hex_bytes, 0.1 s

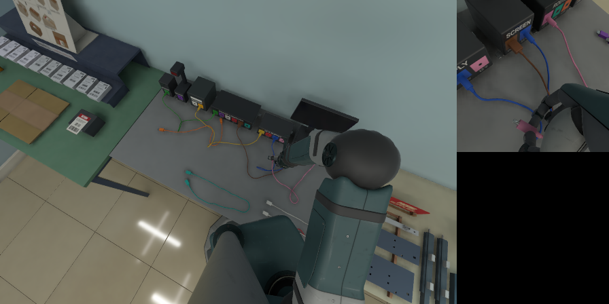R 215 829 277, -54 77 33, 77 62 -19, 0, tips 18 35 106, 20 55 108, 7 45 63. Base. Head 77 69. Camera 903, 0 93 36, 100 0 0

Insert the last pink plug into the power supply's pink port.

85A87284F7E48478A6FFF800800800800800800800800800800800800800800
